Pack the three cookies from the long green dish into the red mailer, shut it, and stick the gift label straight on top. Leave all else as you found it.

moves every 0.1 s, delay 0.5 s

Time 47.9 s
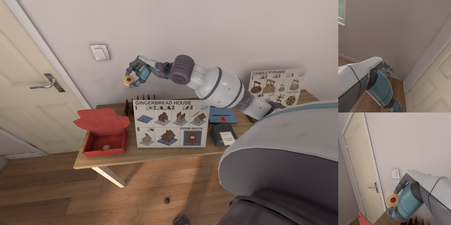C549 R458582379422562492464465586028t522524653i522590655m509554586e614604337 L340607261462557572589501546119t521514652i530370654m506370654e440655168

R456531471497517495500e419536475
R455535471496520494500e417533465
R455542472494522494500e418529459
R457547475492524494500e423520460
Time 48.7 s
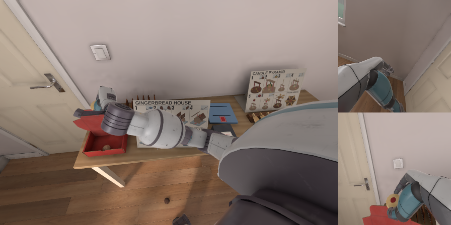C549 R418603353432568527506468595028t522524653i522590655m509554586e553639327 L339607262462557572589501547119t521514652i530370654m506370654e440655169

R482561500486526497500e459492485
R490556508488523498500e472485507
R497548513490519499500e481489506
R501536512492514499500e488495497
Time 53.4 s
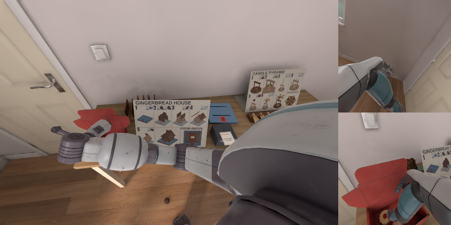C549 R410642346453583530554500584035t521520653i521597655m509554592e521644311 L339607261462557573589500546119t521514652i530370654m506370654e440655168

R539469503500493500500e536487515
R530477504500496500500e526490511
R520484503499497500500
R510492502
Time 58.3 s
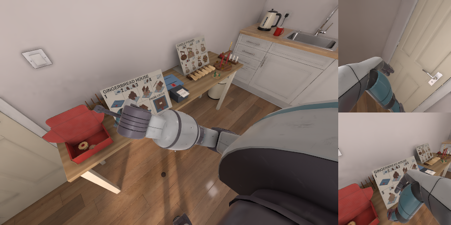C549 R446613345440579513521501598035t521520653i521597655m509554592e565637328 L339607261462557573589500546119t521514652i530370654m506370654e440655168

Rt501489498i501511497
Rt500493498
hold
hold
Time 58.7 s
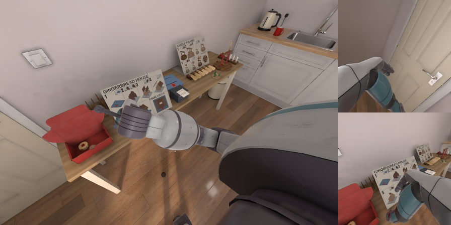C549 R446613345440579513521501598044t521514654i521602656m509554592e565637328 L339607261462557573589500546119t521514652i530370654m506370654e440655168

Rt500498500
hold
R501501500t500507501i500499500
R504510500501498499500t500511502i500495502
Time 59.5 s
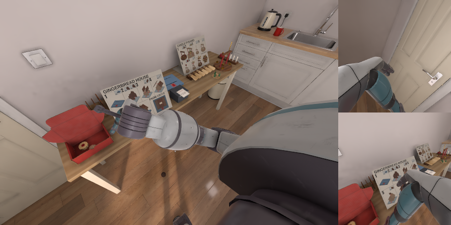C549 R446613345440579513521501598085t521486652i522629653m509554592e565637328 L339607261462557573589500546119t521514652i530370654m506370654e440655168

R526557498509479488500t500501498i500490500e566469503
R525556498510477487500t500504500i500490500e559464505
R525556497511475486500t500508500i500489494e550464506
R524555497511474486500t500509498i501489488e540465508
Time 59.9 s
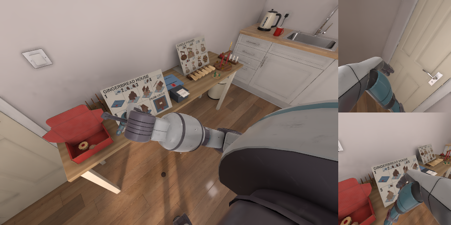C549 R450621345444582511514496599068t521499655i522621654m509554592e576635326 L339608261462557573589500546119t521514652i530370654m506370654e441655168

R524554497511474486500t500510492i500495492e531469508
R523552498511474486500t502510487i501498493e523472508
R523552497510474485500t501505499i500498500m500500499
R522552497511474485500t500497504i500500498m500500501
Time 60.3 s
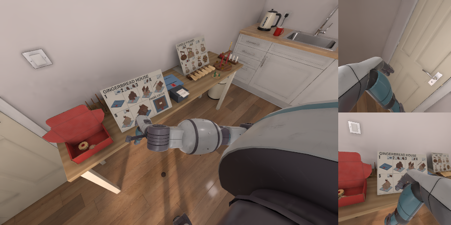C549 R460645344456590508484483597056t521504653i522608654m509554592e601624327 L339607261462557573589500546119t521514652i530370654m506370654e440655168

R523553496511474485500t500500498i500500499
R524555496511475485500t500503495i500499500m500501500e503490506
R525556496510475486500t500505494m500500497e500492507
R525558496510476486500t500501495i500500499m500501500e497498504
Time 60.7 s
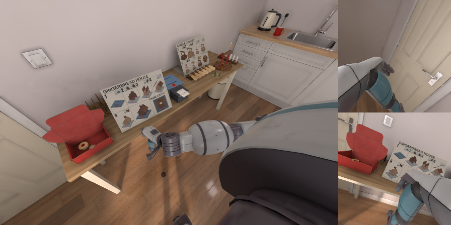C549 R471667342473596511446476580038t522517646i522598644m509554592e615611330 L340607261462557573589500546119t521514652i530370654m506370654e440655168

R525558496509478487500t499500500i500499499m500499500e495502502
R524555496508481489500i500499499m500500498e494505500
R523550496506485491500t500499499i500501500m500500501e495507499
R518539497504489493500
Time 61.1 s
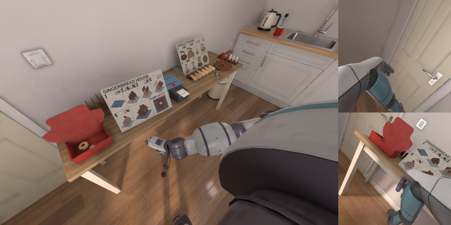C549 R480687341488597519419480554037t523518646i523597642m509554593e618606332 L340607261462557573589500546119t521514652i530370654m506370654e440655168

R512526498503493496500
R506513499
hold
hold
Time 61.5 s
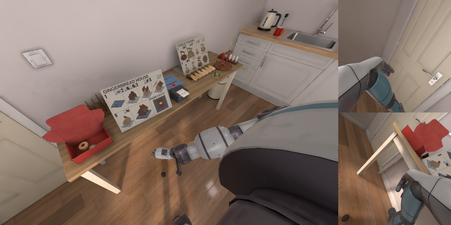C549 R492715340500594533402493518034t522520643i523595642m509554592e616607333 L339607262462557573589500546119t521514652i530370654m506370654e440655169

hold
R500503499 L500503500e503503503
R501506498499500499500e502507497 L500507500e507508509
R502510497e504513494 L500511500e510513514
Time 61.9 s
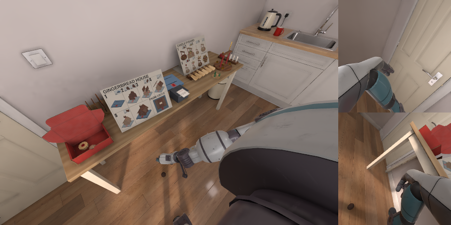C549 R498727339502593538400500507035t523520640i523596642m509555593e615609331 L340607261462557573589500546119t521514652i530370654m506370654e440655168

R502513498e505517493 L500512500499500500500e509517515
R501516498500500500500e505520494 L501516500e507519514
R500518499e505523494 L501519500e506523513
R501521500e505526494 L500521500e506526513
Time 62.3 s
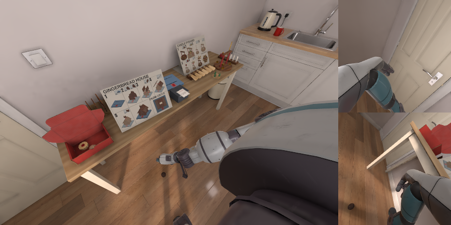C549 R498727339502593537400500507035t523520640i523596642m509555593e615609331 L340608261462557573589500546119t521514652i530370654m506370654e441655168

R501523501500500500500e505528494 L500530499499500499500e508526506
R500525501e503529493 L502545497497500497500e513524495
R499525500e502529493 L503551496496500497500e514522489
R499522500e503527494 L503546495496500497500e510521489
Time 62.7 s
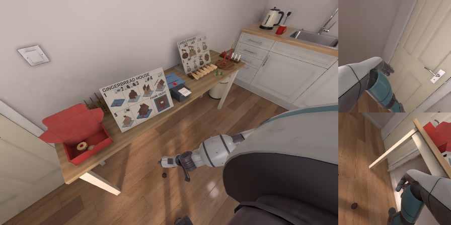C549 R502727333503593536400501507035t523520640i523596642m509555593e620609325 L343608257462558572589500546119t521514652i530370654m506370654e448655170

R499519501e503525495 L503539496496500498500e506520492
R499519501e503524496 L503535496497500498500e504520493
R500522500e502525496 L503537496497500498500e505520492
R500523501e502525495 L503537496497500498500e505520493
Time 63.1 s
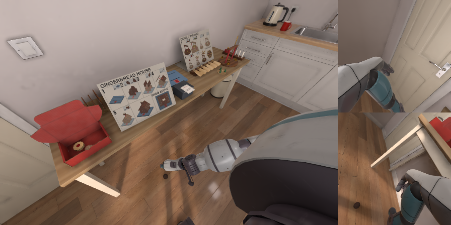C549 R506726328504593536400501507035t523520640i523596642m509555593e625609317 L347613251464562570589499546119t521514652i530370654m506370654e455654166

R500522500e502525495 L503535496497500498500e505519494
R499519501e502523496 L502531497498500498500e502519495
R499520501e501523496 L502530497498500498500e502519494
R499520501e501523496 L502529497498500498500e502518495
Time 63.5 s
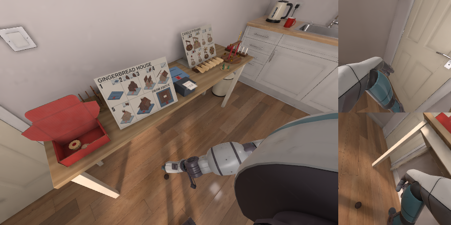C549 R508724325504593536400501507035t523520640i523596642m509555593e628611312 L351618246466566567589499546119t521514652i530370654m506370654e461653159

R499520500e501522496 L502528497498500499500e503518495
R499521500501500501500e501523496 L502529497498500499500e503518495
R500523500e501524495 L502530497498500498500e504518495
R500520500e501522496 L502526497e502518496
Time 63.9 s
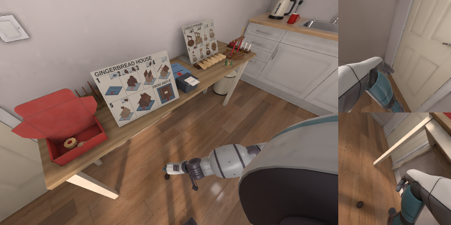C549 R510723323503593536400501507035t523520640i523596642m509555593e631609308 L354623241468570564589498546119t521514652i530370654m506370654e465650153

R500520501e501522496 L502527498498500499500e502518496
R500522501e500523495 L502529498498500499500e503518496
R500523500e500523495 L502529498498500499500e503518497
R499521500e500522496 L502526497498500499500e501518497
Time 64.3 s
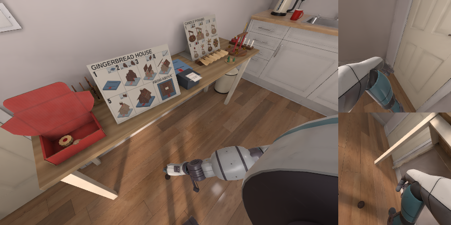C549 R511722321503593537400500507035t523520640i523596642m509555593e633610304 L356626238470572562589498546119t521514652i530370654m506370654e468648149

R500521500e500523496 L501528498498500499500e501518497
R500521500e500523496 L501528498498500498500e501518497
R500522500e500523495 L501529498e502518497
R500523501e500524495 L502529498498500499500e503518497
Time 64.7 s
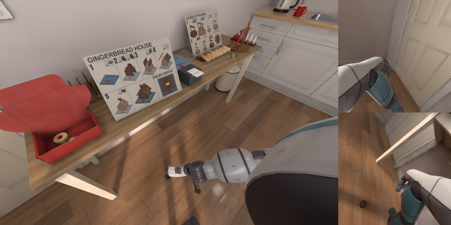C549 R512722319503593537400500507035t523520640i523596642m509555593e634610301 L358629235471574560589497546119t521514652i530370654m506370654e471647146

R500522500e500523496 L502528498498500499500e502519498
R500521500e500522497 L501527499498500499500e501519498
R500521500e500522497 L501529499498500498500e501518498
R500521500e500522497 L501528498e501518498
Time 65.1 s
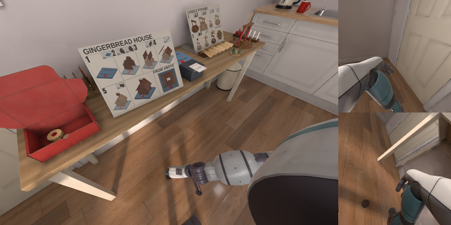C549 R513722318503593537400500507035t523520640i523596642m509555593e636610297 L360631232472576558589497546119t521514652i530370654m506370654e473645143

R500521500e500523496 L501529498499500499500e502519497
R500522501e500524496 L501531498498500499500e502520497
R500523501e500524496 L501532499498500498500e501520498
R499522500e500524496 L501531499498500498500e501519499
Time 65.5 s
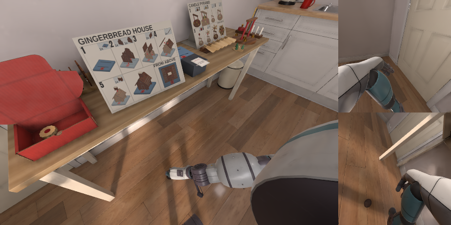C549 R515722315503593537400500507035t523520640i523596642m509555593e637610293 L362634229473578556588497546119t521514652i530370654m506370654e475643139

R499520500e500523496 L501529499498500499500e501519498
R500521500e501523495 L501530498498500499500e501519498
R500521500e501524495 L501531498498500499500e501520498
R499521500e501524495 L501531499498500498500e500521499
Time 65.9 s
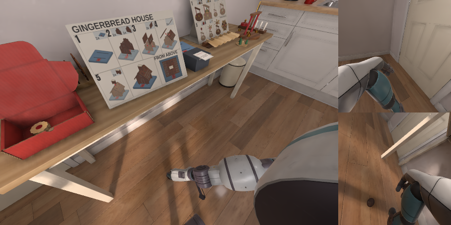C549 R517721313503593537400500507035t523520640i523596642m509555593e639609290 L365637226475580554588496547119t521514652i530370654m506370654e478641136

R499518501e501523496 L501528499498500498500e498520499
R500516501e502521497 L500524499e497520499
R500513501e502517497 L500519499499500500500e497517499
R500509501501500500500e501513495 L500514500499500500500e498511499
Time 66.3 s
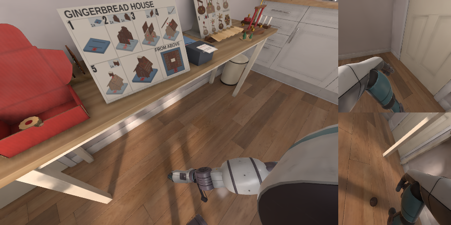C549 R519719310503593537400500507035t523520640i523596642m509555593e641609285 L367639222477582552588495547119t521514652i530370654m506370654e480638132

R500505501e500508493 L500508500e499505500
hold
L501502500
hold
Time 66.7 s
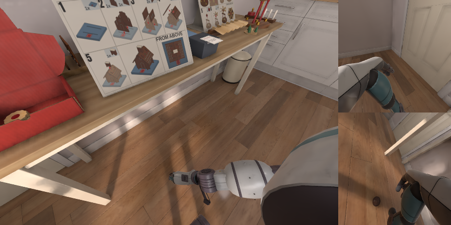C549 R520715307503593537400500507035t523520640i523596642m509555593e644607281 L370639219478584550588495547119t521514652i530370654m506370654e482636128

hold
hold
R497510503500503500500
R494520507501507500500
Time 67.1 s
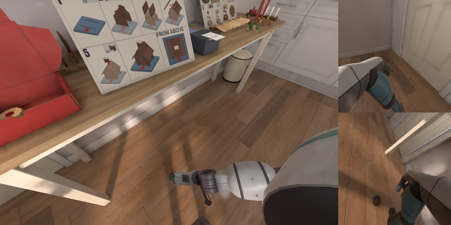C549 R521714307503593537400500507035t523520640i523596642m509555593e645608278 L370639218478584550588495547119t521514652i530370654m506370654e482636127

R490528510501512500500
R489532513502516499500
R487537516502521499500
R486540517503524499500
R486539516503525499500e444543444
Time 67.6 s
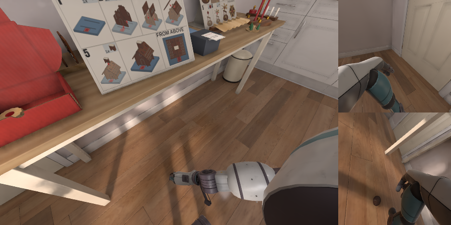C549 R521715307503593537400500507035t523519640i523596642m509555593e644609277 L371639218478584550588495547119t521514652i530370654m506370654e483636127

R487536514503524498500e442536451
R490531512503521498500e446528459
R492526508503517499500e453521468
R496520505502513499500
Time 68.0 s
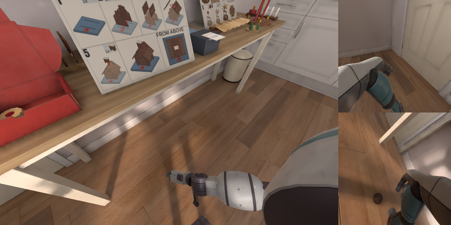C549 R516729313512592537405500531035t523519640i523596642m509555593e633625261 L371639218478584550588495547119t521514652i530370654m506370654e483636127

R497514502502508499500
R499507502502504500500
hold
hold
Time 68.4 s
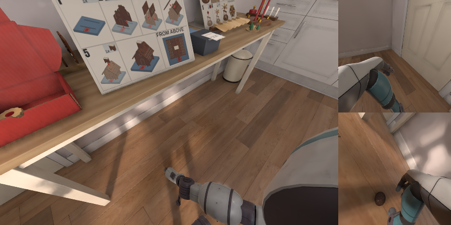C549 R512744319526591533421501561035t523519640i523596642m509555593e610640241 L371639218478584550588495547119t521514652i530370654m506370654e483636127

hold
R500509499
R500517499
R501519499
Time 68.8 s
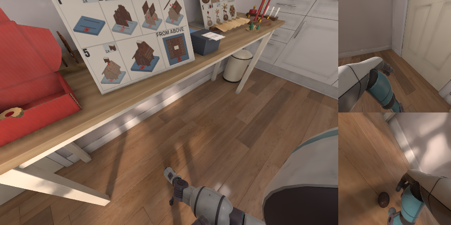C549 R511751320531590531429500571035t523519640i523596642m509555593e599644234 L371639218478584550588495547119t521514652i530370654m506370654e483636127

R501515500
R500513499
R500511499t501502497i501498497
R500508499t501503497i500499500
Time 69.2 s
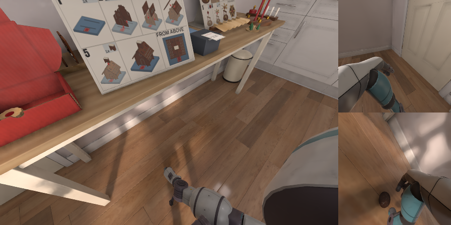C549 R511753320531590531430499571035t523519640i523596642m509555593e598644234 L371639218478584550588495547119t521514652i530370654m506370654e483636127

R500504500t500503499i500497499m500500498
R500503501t500500499i500499498m500499500
R500503501t500500501i500500499m500499500
R500502500t500502500i500498500m500500499
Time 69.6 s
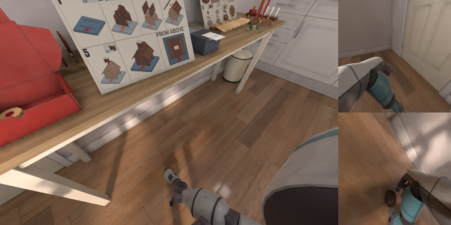C549 R511760320531590531430499571035t523520640i523596642m509555593e594645234 L371639218478584550588495547119t521514652i530370654m506370654e483636127

Rt500500498i500500498m500501500
Rt500500499i500500499
Rt500502499i500498499m500500499
Rt501501498i500500498m500500501
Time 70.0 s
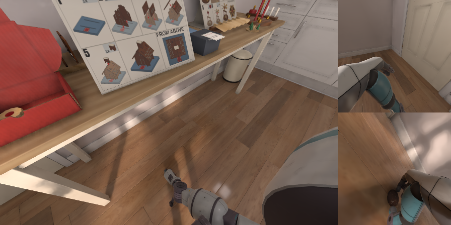C549 R511762320531590531429499571031t523522638i524594639m509554592e593646234 L371639218478584550588495547119t521514652i530370654m506370654e483636127

R500501500t501501500i500499500m500499500
Rt501502499i501498499m500500498
R500502500t500499498i500500498m500500501
R500502500t500500499i500499499m500500501
R500502500t500499499i500502499
R500502500t500500499i500500499
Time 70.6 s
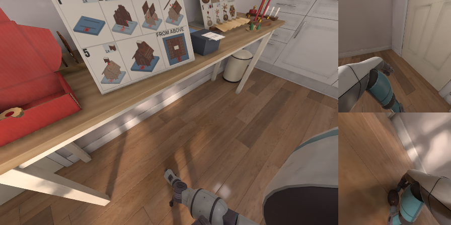C549 R511762320531590531429499571029t523524636i524592638m509555592e593646234 L371639218478584550588495547119t521514652i530370654m506370654e483636127

Rt500504499i500497499
Rt500504499i500496499
Ri500496500
R500501500t500499500i500498499
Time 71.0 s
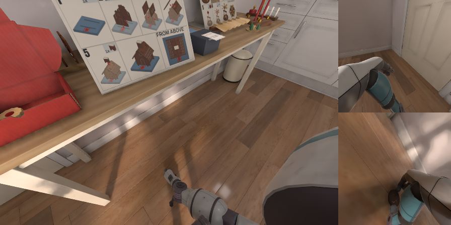C549 R511763320531590531430499571028t524524634i524592636m509554593e592646234 L371639218478584550588495547119t521514652i530370654m506370654e483636127

Rt501502499i501496498m500500497
R500502500t501503499i501496498m500499496
Rt501506498i501495499
Rm500500496
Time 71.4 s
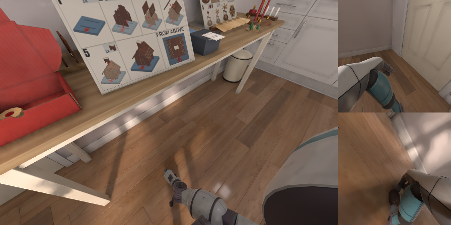C549 R511763320531590531430499571026t524526634i525591636m509554593e592646234 L371639218478584550588495547119t521514652i530370654m506370654e483636127

R500502500m500500496
Rm500500496
Rm500500496
hold
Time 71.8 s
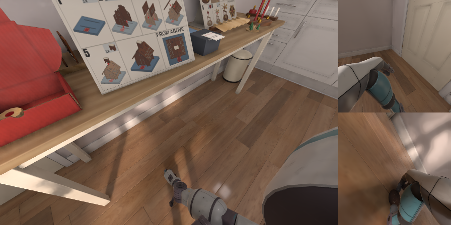C549 R511763320531590531430499571026t524525634i525590634m509554590e592646234 L371639218478584550588495547119t521514652i530370654m506370654e483636127

Rm500500496
hold
Rm500501497
hold
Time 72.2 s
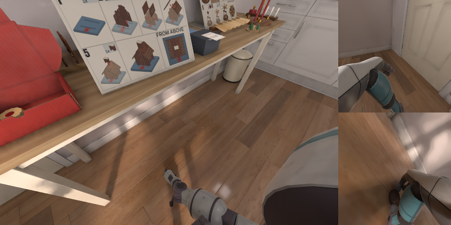C549 R511763320530590531429499571025t524526633i525590635m509554585e592646234 L371640218478584550588495547119t521514652i530370654m506370654e483636128

hold
R500492500m500501499e509498507 L499501500
R500483500e515496507
R501476500
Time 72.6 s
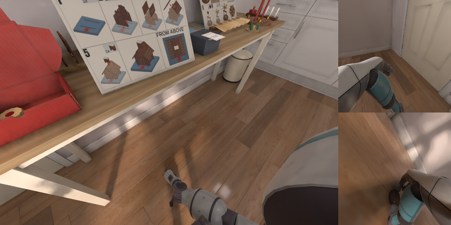C549 R511763320530590531429499571025t524526633i525590635m509554580e592646234 L371640218478584550588495547119t521514652i530370654m506370654e483636127

R501473498
R504463497
R506454494
R506448494e529487497
R506447494e528487498
